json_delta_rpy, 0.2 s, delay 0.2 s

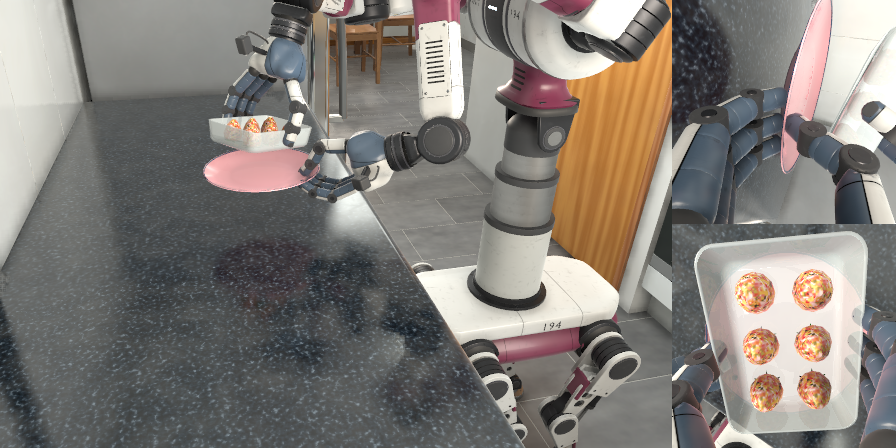R 646 166 1089, 33 27 -91, 64 -77 0, 101, tips 0 -57 146, 23 61 147, 0 61 147, -23 61 147. L 577 214 1018, 80 -47 -38, 32 -19 93, 0, tips 0 9 144, 23 -6 145, 0 -6 145, -23 -6 145. Camera 742 1092 1417, -20 -85 -48, -97 23 1

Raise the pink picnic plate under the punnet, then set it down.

{"right": {"position": {"x": -4.2, "y": -4.8, "z": -3.8}, "rotation": {"roll": -1.2, "pitch": 1.6, "yaw": 0.0}, "grip": 0.68}, "left": {"position": {"x": -8.0, "y": -8.0, "z": -0.2}}}
